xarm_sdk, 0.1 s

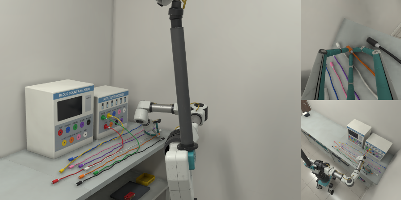R 268 -824 916, -27 -74 -62, 21 58 -79, 17, tips 0 -15 199, 12 7 199, -13 8 199. Base. Camera -2 1280 1660, 15 -96 -23, -98 -17 6
arm.set_servo_cartesian([268.0, -824.3, 915.9, -128.1, 0.0, 159.7])
arm.set_gripper_position(83)
arm.move_thumb(0.0, -15.5, 198.7)
arm.move_index(12.3, 6.8, 198.7)
arm.move_middle(-13.3, 7.6, 198.5)
base.move(0.0, 0.0, 0.0)

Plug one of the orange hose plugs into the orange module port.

arm.set_servo_cartesian([266.7, -828.2, 913.3, -128.2, 0.0, 159.7])
arm.set_gripper_position(68)
arm.move_thumb(0.0, -13.0, 198.5)
arm.move_index(8.8, 5.1, 197.9)
arm.move_middle(-10.9, 5.9, 197.7)
base.move(0.1, 0.0, 0.0)
